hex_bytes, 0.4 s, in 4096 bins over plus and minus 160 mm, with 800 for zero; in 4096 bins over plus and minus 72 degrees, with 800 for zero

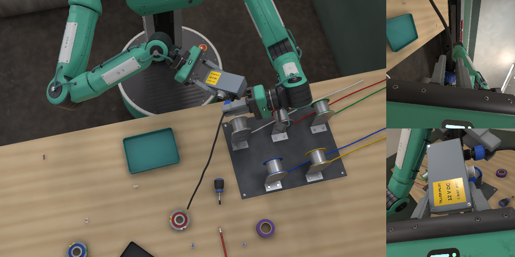R 93 1180 602, 85 36 -39, -43 5 -90, 60. L 120 1158 499, -93 34 -12, -35 -93 14, 18. Base. Camera 1519, 2 93 36, 100 -2 0

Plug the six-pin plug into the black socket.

8008008008008008008C47E680F7DD8008017FEFFF800800800
